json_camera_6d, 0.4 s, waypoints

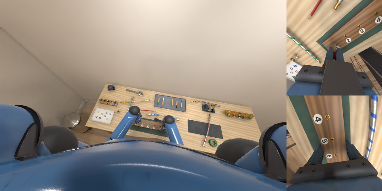R 184 290 872, 0 50 86, 19 -85 49, 70. L -59 219 846, 0 50 86, 49 76 -44, 13. Base. Camera 920, 0 -50 -86
{"right": {"position": [0.184, 0.290, 0.872], "rotation": [-0.981, -0.168, 0.098, 0.194, -0.848, 0.493], "gripper": 0.070}, "left": {"position": [-0.059, 0.219, 0.846], "rotation": [0.874, -0.417, 0.248, 0.486, 0.756, -0.439], "gripper": 0.013}, "base": [0.000, 0.000, 0.000]}

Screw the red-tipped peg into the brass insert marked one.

{"right": {"position": [0.184, 0.291, 0.875], "rotation": [-0.980, -0.172, 0.100, 0.199, -0.848, 0.492], "gripper": 0.058}, "left": {"position": [-0.058, 0.219, 0.846], "rotation": [0.947, 0.279, -0.160, -0.322, 0.819, -0.476], "gripper": 0.007}, "base": [0.000, 0.000, 0.000]}
